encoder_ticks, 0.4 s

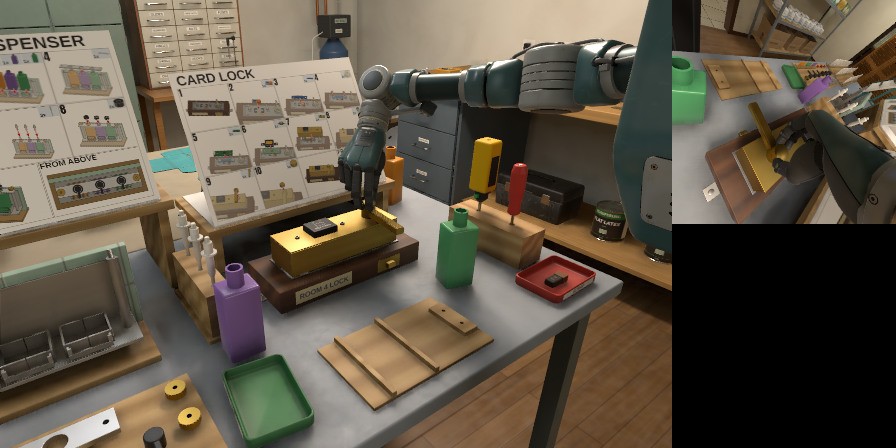R joints 75 7 -78 33 109 -91 -102, 616 2 931, 0 -1 -100, -59 81 -1, 18, tips 15 31 124, 24 63 125, 6 64 125, -10 40 64, -21 39 57. Torso joints 751. Camera -84 472 1288, 78 -44 -44, -50 -87 -1
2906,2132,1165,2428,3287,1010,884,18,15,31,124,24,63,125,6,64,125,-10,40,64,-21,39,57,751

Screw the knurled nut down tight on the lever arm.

2883,2259,1154,2654,3296,1193,1162,3,19,61,111,21,48,120,6,49,118,-10,40,59,-21,40,54,750
